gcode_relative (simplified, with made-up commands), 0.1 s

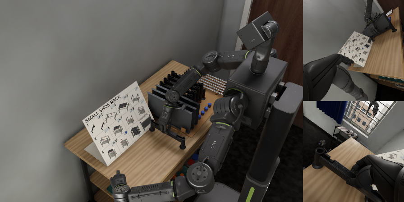R 426 94 93, -16 -3 -99, 3 100 -3, 15, tips 14 27 105, 18 54 105, 4 54 105, -8 34 56, -18 33 50. L 337 595 237, 26 -14 -96, -69 66 -29, 81, tips 12 10 103, 20 -89 104, 5 -89 105, -9 -34 55, -18 -33 50. Base. Camera -209 1128 1407, 44 -60 -67, -81 -59 0

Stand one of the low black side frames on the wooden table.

T1 G91 G1 X0.0 Y0.0 Z0.0 A0.0 B0.0 C0.0 S0.1
